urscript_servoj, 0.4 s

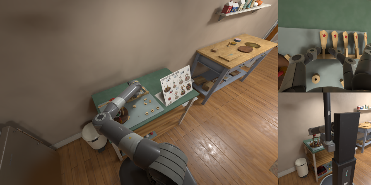R joints -40 105 -84 90 107 80 0, 774 -71 73, 48 1 -88, 14 -99 6, 24, tips 0 -25 176, 30 125 157, 0 23 178, -30 124 157. Torso joints 846. Base. Camera 15 129 954, 64 -24 -73, -35 -94 0
servoj([-0.6960, 1.8327, -1.4625, 1.5725, 1.8602, 1.4046, 0.0022])
rq_move(215)
set_thumb([0.000, -0.025, 0.176])
set_index([0.030, 0.125, 0.157])
set_middle([0.000, 0.023, 0.178])
set_ring([-0.030, 0.124, 0.157])
set_torso([0.846])
set_base([0.000, 0.000, 0.0000])

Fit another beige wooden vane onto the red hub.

servoj([-0.6928, 1.8604, -1.4498, 1.5515, 1.8904, 1.3829, 0.0133])
rq_move(235)
set_thumb([0.000, -0.019, 0.176])
set_middle([0.000, 0.015, 0.178])
set_base([0.000, 0.000, 0.0001])
